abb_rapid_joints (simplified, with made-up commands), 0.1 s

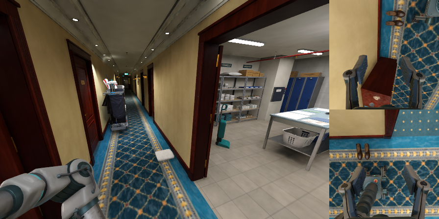R joints 153 45 -92 107 -61 104 -115, 373 -193 1295, 42 -1 -91, -1 -100 0, 70. L joints 146 39 -86 99 124 -110 -24, 372 165 1296, 26 -1 -97, -97 1 -26, 61. Torso joints 299. Base. Head -110 15. Camera 4 -90 1652, -34 -90 -26, -94 35 0
T_ROB_R: MoveAbsJ [153.0,45.0,-91.8,106.8,-60.9,104.0,-114.7], v10, fine, tool0;
T_ROB_R: g_MoveTo 69.5;
T_ROB_L: MoveAbsJ [146.2,39.3,-86.4,99.1,124.0,-110.1,-23.5], v10, fine, tool0;
T_ROB_L: g_MoveTo 60.5;
Set_torso [299.1];
Set_base [0.0,0.0,0.0];
Set_head [-110.5,14.9];

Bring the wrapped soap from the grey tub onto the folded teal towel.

T_ROB_R: MoveAbsJ [153.0,44.9,-91.8,106.8,-60.9,104.0,-114.6], v300, fine, tool0;
T_ROB_L: MoveAbsJ [146.2,39.4,-86.4,99.1,124.0,-110.1,-23.5], v300, fine, tool0;
Set_base [0.0,-48.2,0.1];
